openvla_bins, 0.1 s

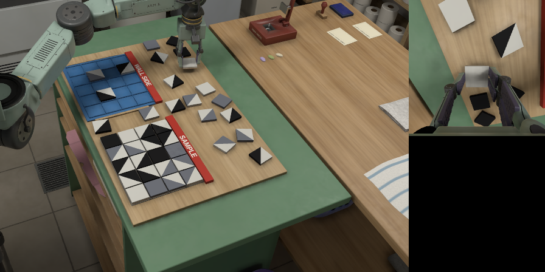R -50 -257 1712, -7 71 71, -98 8 -18, 47. Base. Camera 1081, 8 -71 -70

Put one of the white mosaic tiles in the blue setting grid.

116 126 124 129 126 126 89 128 128 128
